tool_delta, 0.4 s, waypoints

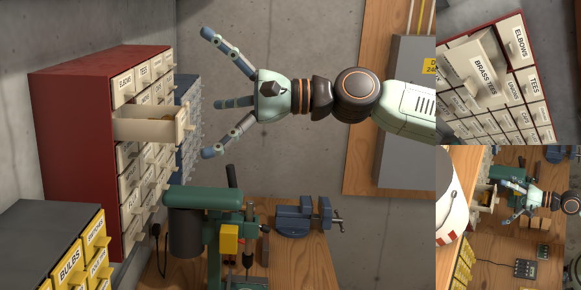R -24 159 691, -99 5 11, 6 -64 77, 142, tips 0 -109 127, 95 55 129, -95 55 129. Camera 1782, 0 33 94, 100 -1 0

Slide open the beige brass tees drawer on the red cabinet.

R513511508493504426500t500501501i500500500m500500500
